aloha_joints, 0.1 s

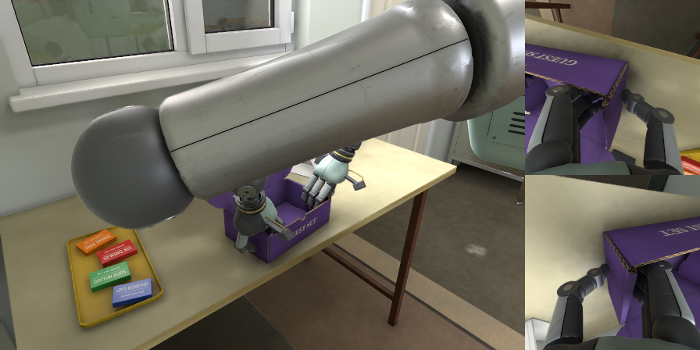R joints 77 37 -114 112 -39 -27 65, 464 -66 34, 24 31 -92, 1 95 32, 5, tips 0 -11 143, 23 12 144, 0 11 144, -23 11 145. L joints 65 54 -95 112 -46 -20 41, 470 156 43, 20 -34 -92, 12 94 -32, 22, tips 0 20 144, 23 -22 146, 0 -19 146, -23 -18 146. Torso joints 766. Base. Camera 35 621 544, 59 -66 -46, -75 -66 -2
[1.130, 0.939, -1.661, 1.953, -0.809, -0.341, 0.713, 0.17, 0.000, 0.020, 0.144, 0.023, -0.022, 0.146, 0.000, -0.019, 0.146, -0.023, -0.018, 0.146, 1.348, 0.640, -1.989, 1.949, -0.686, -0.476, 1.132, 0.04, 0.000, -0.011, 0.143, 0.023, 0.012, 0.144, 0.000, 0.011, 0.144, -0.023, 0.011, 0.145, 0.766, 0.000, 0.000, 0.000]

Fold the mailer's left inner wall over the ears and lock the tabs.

[1.128, 0.940, -1.660, 1.954, -0.802, -0.338, 0.709, 0.04, 0.000, 0.003, 0.138, 0.023, -0.016, 0.144, 0.000, -0.008, 0.142, -0.023, -0.010, 0.143, 1.349, 0.640, -1.989, 1.950, -0.688, -0.476, 1.134, 0.00, 0.000, -0.001, 0.139, 0.023, 0.007, 0.142, 0.000, 0.005, 0.142, -0.023, -0.007, 0.136, 0.766, 0.000, 0.000, 0.000]
